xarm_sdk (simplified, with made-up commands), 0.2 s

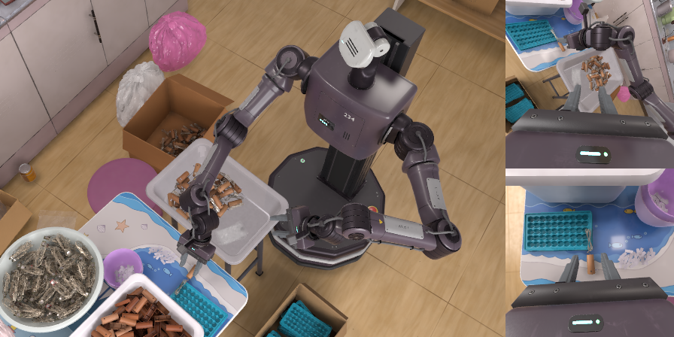R 706 -110 78, 45 5 -89, 11 -99 0, 42. L 512 64 334, 14 -70 -70, -50 -66 57, 34. Camera 1114 388 1842, -40 -28 -87, -64 77 5
right.set_servo_cartesian([706.1, -109.9, 77.8, -179.9, -26.7, 6.1])
right.set_gripper_position(324)
left.set_servo_cartesian([512.0, 64.3, 334.0, 140.9, -26.2, -17.5])
left.set_gripper_position(259)

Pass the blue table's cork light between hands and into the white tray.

right.set_servo_cartesian([708.0, -108.2, 56.2, -179.8, -19.6, 6.0])
left.set_servo_cartesian([512.0, 64.5, 333.7, 140.9, -26.2, -17.5])
